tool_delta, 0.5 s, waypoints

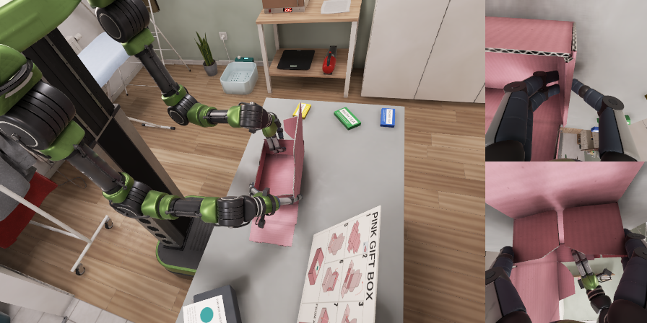R -51 835 507, 24 66 71, -95 0 32, 126, tips 0 -87 137, 12 81 141, -12 83 140. L -10 845 720, 30 95 -12, 27 4 96, 11, tips 0 13 143, 12 -17 144, -12 -14 145. Base. Camera 1769, -15 78 61, 98 19 0

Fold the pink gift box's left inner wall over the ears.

R501500501500500499500t500520509i500485506m500486506 L500505504543511501489t500484492i500511497m500513496 B500500500
